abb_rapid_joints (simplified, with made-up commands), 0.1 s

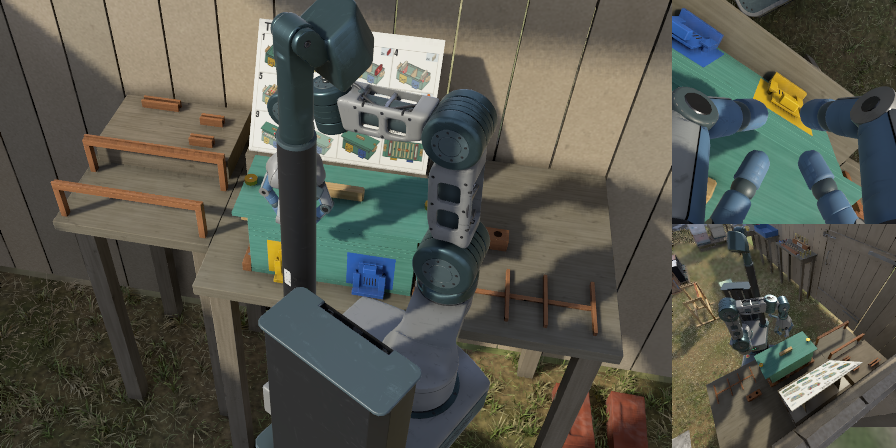R joints -20 -86 -3 108 0 75 -5, 132 352 228, 0 0 -100, -35 94 0, 41, tips 0 -30 157, 30 0 157, 0 30 157, -30 0 158. Torso joints 575. Base. Camera -606 -364 1223, 54 46 -70, 66 -75 2
MoveAbsJ [-19.7,-86.0,-2.9,108.1,-0.2,74.9,-4.5], v10, fine, tool0;
g_MoveTo 40.8;
Set_thumb [0.0,-29.9,157.5];
Set_index [29.8,0.0,157.2];
Set_middle [0.0,29.9,157.3];
Set_ring [-30.3,0.0,157.7];
Set_torso [574.7];
Set_base [0.0,0.0,0.0];

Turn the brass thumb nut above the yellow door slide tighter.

MoveAbsJ [-21.7,-83.0,1.0,103.8,0.1,75.3,-23.4], v200, fine, tool0;
Set_thumb [0.0,-30.1,157.3];
Set_index [30.0,0.0,157.2];
Set_middle [0.0,29.1,157.1];
Set_ring [-30.3,0.0,157.3];
